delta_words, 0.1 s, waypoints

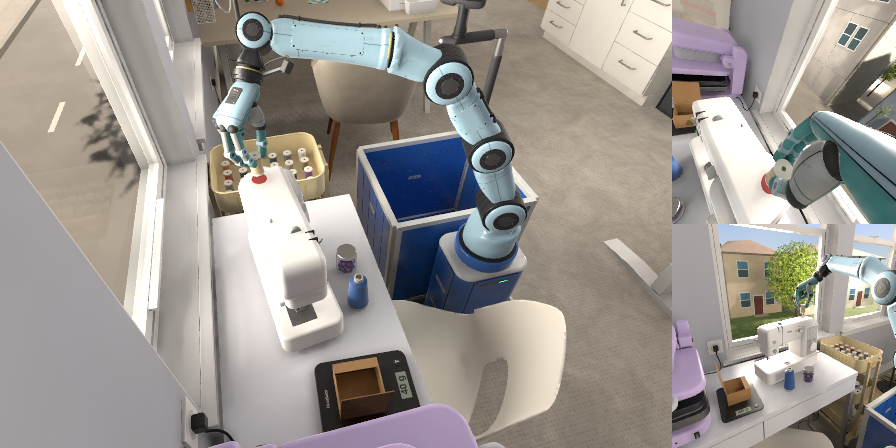R -201 587 766, 16 98 -12, -59 0 -81, 21, tips 18 33 148, 28 71 149, 7 74 149, -12 48 70, -25 48 63. Camera 952, -1 73 68, 100 2 0

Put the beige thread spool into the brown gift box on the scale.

R right 12 up 55 near 20 close 15t501511498i499495499m500496499r499502496l500501498
